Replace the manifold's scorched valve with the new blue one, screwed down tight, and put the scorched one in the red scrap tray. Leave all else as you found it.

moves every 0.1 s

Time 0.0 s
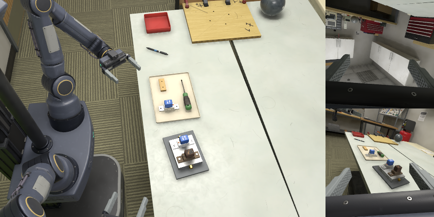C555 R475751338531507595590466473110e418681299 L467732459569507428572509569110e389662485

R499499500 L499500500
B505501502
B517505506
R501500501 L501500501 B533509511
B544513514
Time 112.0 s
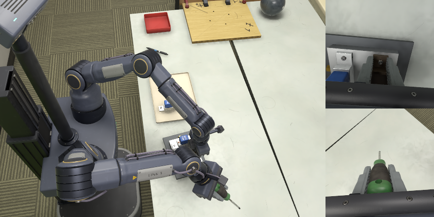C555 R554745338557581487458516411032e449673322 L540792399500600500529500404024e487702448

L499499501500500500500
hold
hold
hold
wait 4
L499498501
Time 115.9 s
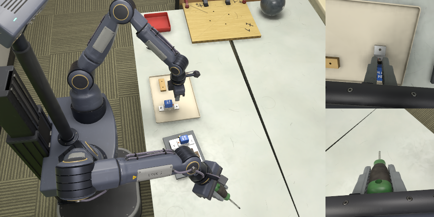C555 R554745338557581487458516411032e449673322 L520786469500600500515500401008e463679496

L501526500500500501500
L500530500
L500523500
L499513500
hold
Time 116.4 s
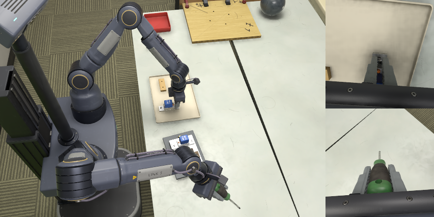C555 R554745338557581487458516411032e449673322 L520798469499600500515500401008e470684495

hold
hold
L499500500
L499503500499500499500
L499505500
L499505501
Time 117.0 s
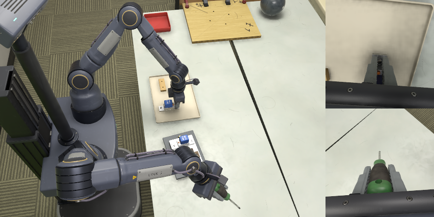C555 R554745338557581487458516411032e449673322 L520799469500600499515499401008e470685495

L499504501
hold
L499500500
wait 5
L499499499
hold
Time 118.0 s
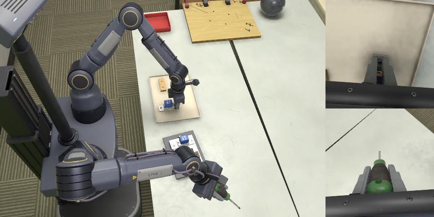C555 R554745338557581487458516411032e449673322 L520800469500600499515499401008e471685495

hold
hold
L499500501500500500516
hold
hold
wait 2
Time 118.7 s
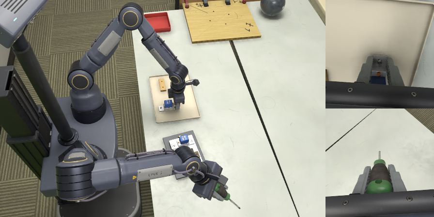C555 R554745338557581487458516411032e449673322 L520800469500600499515499401024e471685495

hold
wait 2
L499482500500500499500
L500463500501499498500e480483504
L500448500502499495500
L501444499503498492524
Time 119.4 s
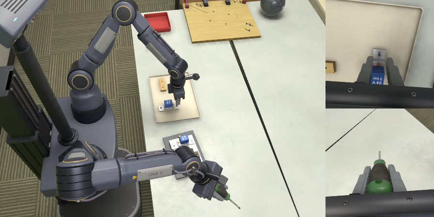C555 R554745338557581487458516411032e449673322 L520787469504600501516500401024e464679496

L502447486503497489500
L503455471503497487500
L504471456503498487500
L505487447503498488500
L505497442503497489500
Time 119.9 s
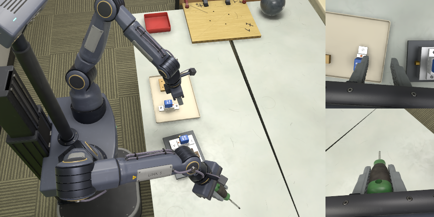C555 R554745338557581487458516411032e450673322 L522768452525597507521502402048e454669485

L504499441503497490500
L504499441502498490500
L504499441502498489500e512505457
L504500440502498489500
L504500440502498489500
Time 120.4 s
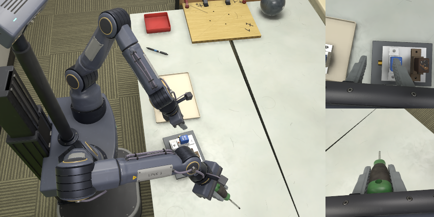C555 R554746338557581487458516411032e449673322 L525768421542590513526502403048e460670463

L504501441502498489500
L503503445502498488500
L503511459501499489500
L502517473501499491500
L501513487
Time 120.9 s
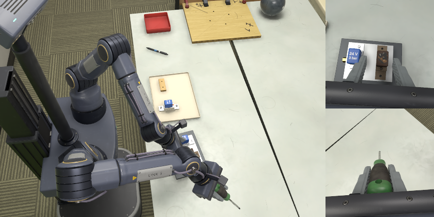C555 R554745338557581487458516411032e449673322 L527773396557580518529500404048e461677437

L500504496500500498500
hold
hold
hold
hold
L503514503
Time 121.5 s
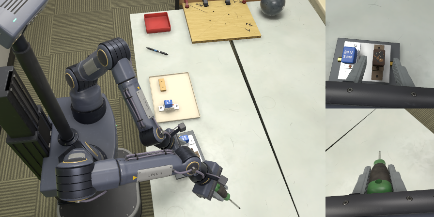C555 R554745338557581487458516411032e449673322 L527774394558579518529500404048e461678436

L507527505
L511530506
L511522505
L507512503
hold
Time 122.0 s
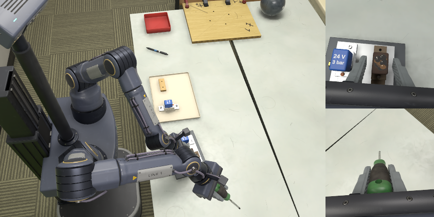C555 R554746338557581487458516411032e449673322 L532786396558579518529500404048e466684431

hold
L499499501500501500460
L499499501500501500460
L499499501500500500460
hold
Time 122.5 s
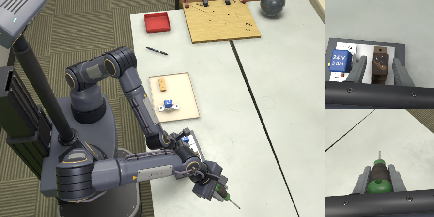C555 R554745338557581487458516411032e449673322 L532786396558579518529500404048e466684432

hold
L499499500500500500463
hold
hold
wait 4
L499492501
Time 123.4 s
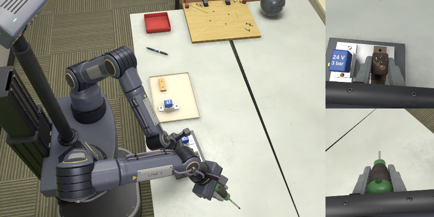C555 R554745338557581487458516411032e449673322 L532786396558579518529500404028e466684431

L499483501
L499469502499498500500
L498458505499496500500e494484520
L495457519499495501500e491480527
L493464537500494501500e488478533
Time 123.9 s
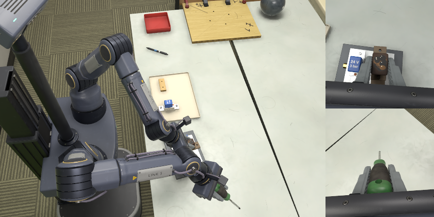C555 R554746338557581487458516411032e449673322 L531769401556580520534499406028e462677440

L491479552500493501500
L490491560500494501500
L489497563500494501500
L489498563500494501500
L488498562500494500500
